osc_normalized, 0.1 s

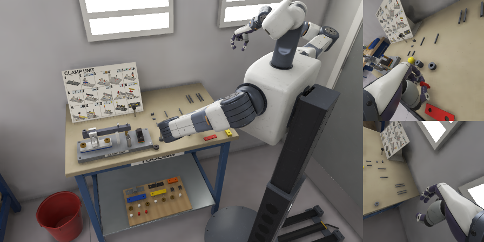R 450 -401 386, 0 -1 -100, 99 17 0, 36, tips 15 21 124, 24 72 125, 6 72 125, -10 40 66, -22 39 59. L 409 -37 35, -1 -1 -100, -96 -26 1, 2, tips 18 -34 106, 19 -58 109, 7 -44 63, -10 -42 57, -22 -42 51. Base. Camera -261 879 1015, 51 -58 -63, -74 -67 2

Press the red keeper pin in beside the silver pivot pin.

[0.000, 0.000, 0.000, 0.000, 0.000, 0.000, 0.26, 0.000, 0.000, 0.000, 0.000, 0.000, 0.000, 0.000, 0.000, 0.000, 0.000, 0.000, 0.000, 0.000, 0.000, 0.000, 0.000, 0.003, 0.025, 0.000, 0.000, 0.000, 1.00, 0.000, 0.000, 0.000, 0.000, 0.000, 0.000, 0.000, 0.000, 0.000, -0.003, -0.008, -0.005, 0.000, 0.000, 0.000, 0.000, 0.000, 0.000]
